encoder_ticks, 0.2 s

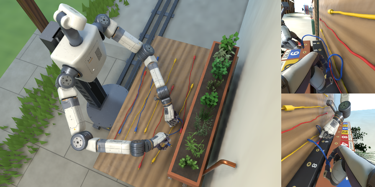R joints 55 48 -46 75 97 -50 -101, 716 -288 132, 74 1 -67, -1 100 0, 3, tips 17 33 107, 18 58 108, 6 45 62, -10 43 56, -22 42 51. L joints 55 3 -64 62 41 -34 -53, 709 -112 31, 75 0 -67, -1 100 0, 3, tips 17 -33 106, 18 -58 108, 7 -45 62, -10 -43 56, -22 -42 51. Torso joints 661. Base. Camera 799 -553 1422, -26 35 -90, 91 40 -10
2670,2593,1522,2907,3150,1484,896,3,17,33,107,18,58,108,6,45,62,-10,43,56,-22,42,51,2679,2086,1322,2755,2519,1659,1449,3,17,-33,106,18,-58,108,7,-45,62,-10,-43,56,-22,-42,51,661,0,0,2048

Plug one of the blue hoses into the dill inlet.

2679,2584,1521,2888,3153,1472,890,0,18,45,100,20,47,102,6,45,62,-10,42,56,-21,41,51,2686,2083,1319,2740,2536,1666,1434,0,18,-38,104,19,-52,104,7,-45,63,-10,-42,56,-21,-42,51,661,0,0,2048
